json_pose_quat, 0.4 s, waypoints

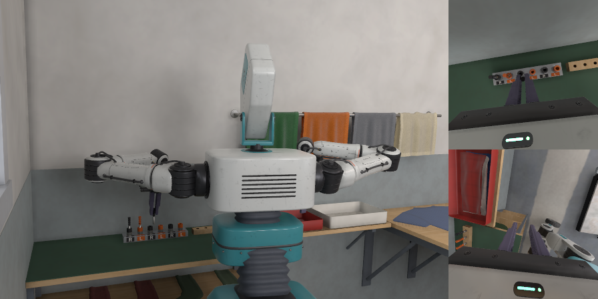R 327 -268 170, 14 -2 -99, -97 -22 -13, 34. L 528 303 123, 37 5 -93, 13 -99 0, 10. Base. Camera -1199 391 609, 97 -22 -13, -22 -98 2
{"right": {"position": [0.327, -0.268, 0.170], "rotation": [0.038, -0.778, 0.625, -0.060], "gripper": 0.034}, "left": {"position": [0.528, 0.303, 0.123], "rotation": [0.013, -0.980, -0.064, -0.190], "gripper": 0.010}, "base": [0.000, 0.000, 0.000]}

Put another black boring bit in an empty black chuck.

{"right": {"position": [0.326, -0.269, 0.171], "rotation": [0.038, -0.779, 0.623, -0.059]}, "left": {"position": [0.547, 0.317, 0.117], "rotation": [0.014, -0.979, -0.069, -0.190], "gripper": 0.000}}
